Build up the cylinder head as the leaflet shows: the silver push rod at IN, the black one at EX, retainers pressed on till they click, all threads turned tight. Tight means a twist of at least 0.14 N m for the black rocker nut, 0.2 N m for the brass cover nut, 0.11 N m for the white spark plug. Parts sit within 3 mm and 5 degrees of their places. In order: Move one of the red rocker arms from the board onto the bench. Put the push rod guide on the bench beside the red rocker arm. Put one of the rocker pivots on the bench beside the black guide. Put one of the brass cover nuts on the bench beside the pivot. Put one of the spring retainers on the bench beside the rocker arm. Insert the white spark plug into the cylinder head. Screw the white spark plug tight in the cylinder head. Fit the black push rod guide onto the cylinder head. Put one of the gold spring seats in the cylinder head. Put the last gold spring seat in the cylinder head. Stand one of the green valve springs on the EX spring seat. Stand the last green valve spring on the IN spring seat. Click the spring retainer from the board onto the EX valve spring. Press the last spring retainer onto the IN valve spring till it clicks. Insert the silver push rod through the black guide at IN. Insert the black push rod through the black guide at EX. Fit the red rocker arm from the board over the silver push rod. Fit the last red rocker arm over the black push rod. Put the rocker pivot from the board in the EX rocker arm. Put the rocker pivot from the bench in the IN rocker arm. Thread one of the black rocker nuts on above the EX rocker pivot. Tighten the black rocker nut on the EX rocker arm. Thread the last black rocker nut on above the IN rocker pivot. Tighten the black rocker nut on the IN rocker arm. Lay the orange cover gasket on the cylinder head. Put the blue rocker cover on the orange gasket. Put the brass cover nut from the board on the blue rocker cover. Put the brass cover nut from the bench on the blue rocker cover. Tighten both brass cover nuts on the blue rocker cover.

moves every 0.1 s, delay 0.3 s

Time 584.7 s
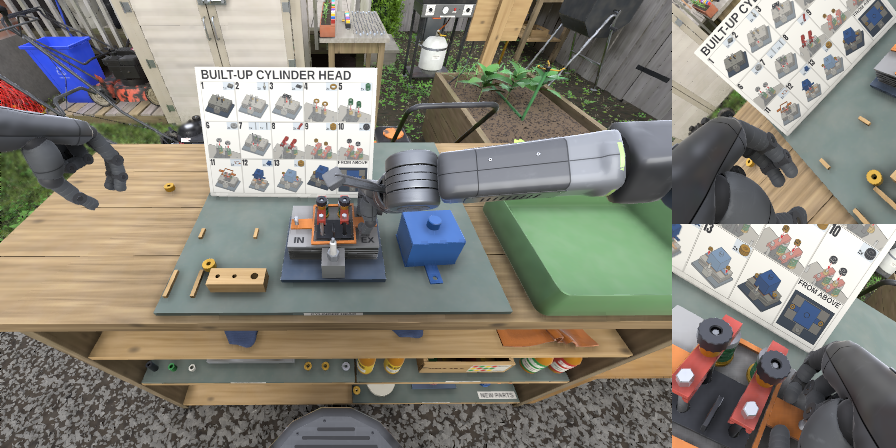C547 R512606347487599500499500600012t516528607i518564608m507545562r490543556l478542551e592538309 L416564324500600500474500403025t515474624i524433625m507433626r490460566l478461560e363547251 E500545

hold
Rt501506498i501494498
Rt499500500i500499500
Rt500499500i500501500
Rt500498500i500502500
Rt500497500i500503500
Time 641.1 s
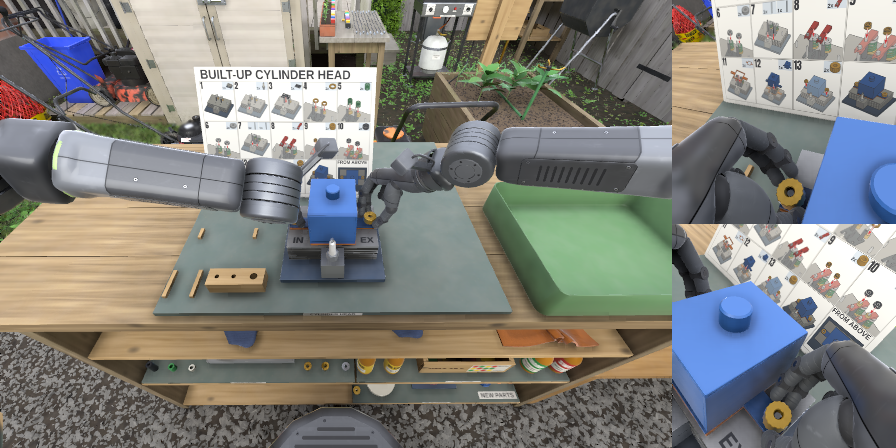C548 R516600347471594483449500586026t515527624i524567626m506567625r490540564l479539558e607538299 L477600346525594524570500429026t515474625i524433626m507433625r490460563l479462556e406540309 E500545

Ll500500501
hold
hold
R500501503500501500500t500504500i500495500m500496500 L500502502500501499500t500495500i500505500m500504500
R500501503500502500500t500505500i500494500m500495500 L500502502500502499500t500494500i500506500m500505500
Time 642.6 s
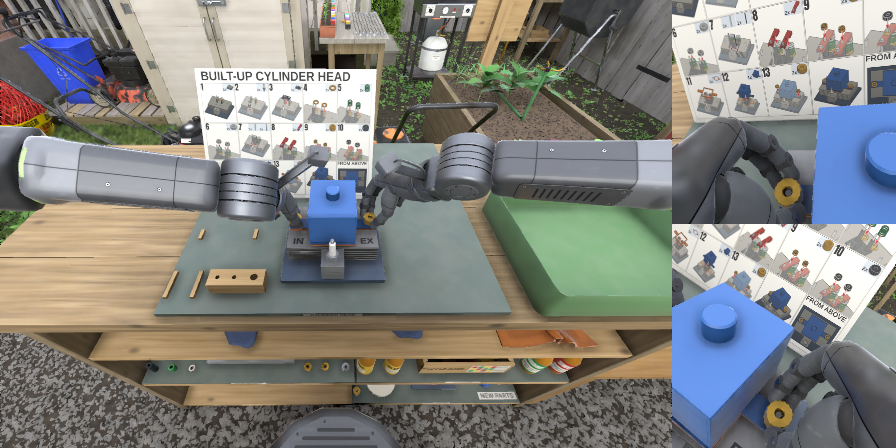C547 R517601346467594496490500599018t515531624i525564626m507565625r490540562l479540555e607542300 L478601346532594511533500405018t516470624i524437625m505437625r490459562l479461556e395541303 E500545

R499501500500537500500m499492497r500501497l500501498 L500502504499536500500m501506498r500499497l500499498e483487481
R499501500500535500500 L500502504499534499500
R499501501500532500500 L500502505500532499500
R499501501500530500500t503516495i498492497m500494497r500501499l500501499e467494514 L500501505500530500500t500483495r500499498l500499498
R499501501500522499500t502508498i499496499m500497499 L500501505500523500500t500491498i499504499m500504499r500500499l500500499
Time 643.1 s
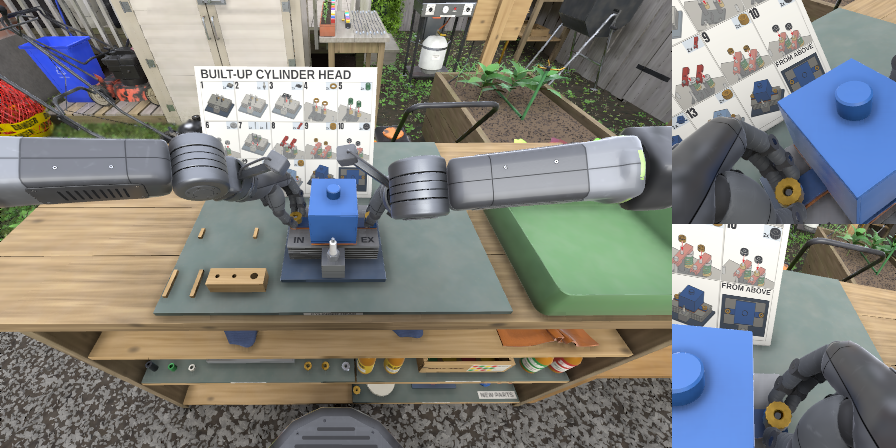C548 R517600346471594518553500585018t515530624i525563625m506563625r490541558l479540552e593541309 L478600346532594489469499405018t516470624i525438625m506436625r490459558l479460553e388539296 E500545

Rt500501500i500501500m500501500r500500501l500500501 Lt500499500i500499500m499500500r500500501l500500501
R500500502499495500500t500499500r500499501l500499501 L499501503500496500500t500501500m500499500
R501501503499481501500t500499500i500502500m500502500 L499502501500481501500t500501500i500498500m500498500r500500501
R501502503499473500500t500499500i500502500m500502500e533493483 L499502500500473501500t500501499i500498500m500497500e488491487
R501502503499467500500i500502500m500502500 L500501499500468500500
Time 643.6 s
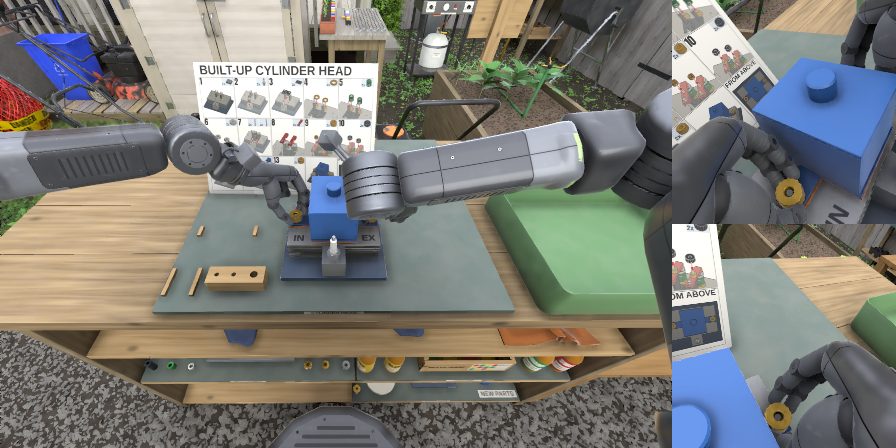C548 R517599345478594525574499567022t515527625i524564625m506564625r490541558l478541553e585540312 L478599346529594481444500417021t516472625i525436625m506436625r490459558l478459553e388541296 E500545

R499502503499463500500e540494475 L498501501500463500500
R499504503499462500500t500501499 L499501501500462500500
R498502504500461501500 L499500502500461499500
R498501504499460501500 L500500501500461499500i500499500m500501500
R498502504499460500500 L500501500500460500500r500500502l500500502
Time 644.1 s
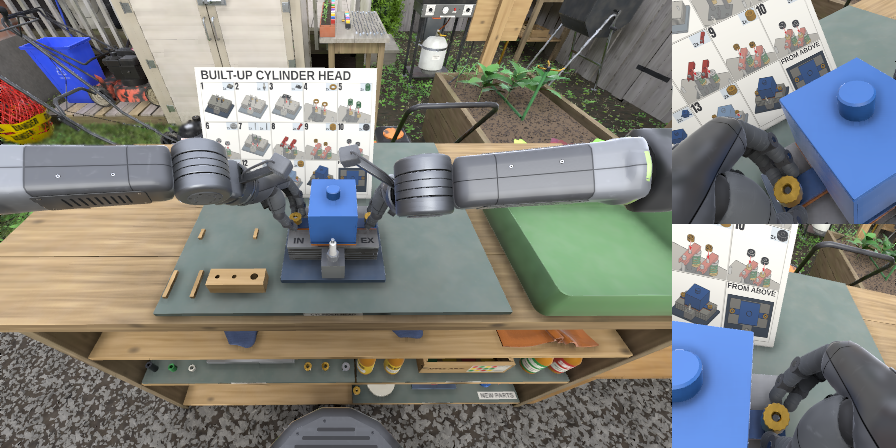C548 R517600346468594508524500597025t515526624i524566625m506566625r490541558l478540553e601541304 L478600346534594499500500400025t516473624i525434625m506433625r490459558l478459553e389542298 E500545

R498501504500463500500i500502500r500500502l501500502e514484484 L500501500500463501500t499500500i499499500r500500503l500500503e533490521
R498501504500467501500m500501500r500498503l500500503 L500502500499467501500m500499500r500500504
R498500505500470501500t500500501i499501500r500500505l500500503 L500502501499470500500r500500503
R498501505500474500500t500502501i499495500m500497501r500500506l501499505 L501503500499474500500t500497500i500504500m500503500r500501505l501501504
R499501504500485500500t500504501l501499504 Li500505500
